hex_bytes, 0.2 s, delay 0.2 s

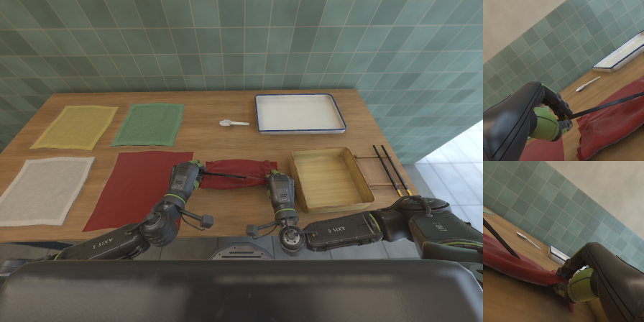R 95 553 283, -10 70 71, -1 -71 70, 0, tips 16 35 125, 24 49 125, 6 49 126, -10 42 60, -21 41 54. L -136 514 285, 13 80 59, -10 60 -79, 1, tips 15 -38 124, 23 -54 125, 7 -53 125, -10 -43 56, -22 -42 51. Base. Head 0 57. Camera 586, 0 84 54, 100 0 0

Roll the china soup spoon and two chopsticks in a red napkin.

800800800800800800FEA80080080080080080080080080080080080080080080076C7F67D47FD802810FFF800800800800800800800800800800800800800800800800800800800800
